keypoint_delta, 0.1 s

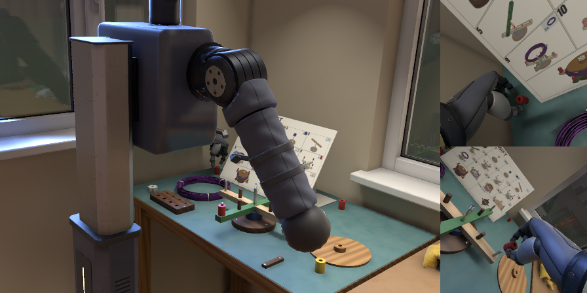R 218 511 1291, 29 94 18, 49 -31 82, 8, tips 15 30 124, 16 61 125, 7 45 62, -10 42 56, -22 42 51. L 12 609 1844, -10 99 10, -67 0 -74, 19, tips 15 -23 125, 15 -71 126, 6 -43 75, -10 -40 66, -21 -39 59. Base. Camera 658, 1 28 96, 100 -4 0

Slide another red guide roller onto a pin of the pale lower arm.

R505502509496500491488508478t501511497i501490497m500500500r500499500l500500500 L501516500t500500500i500500500m500500500r500500499l500500500 B500500500
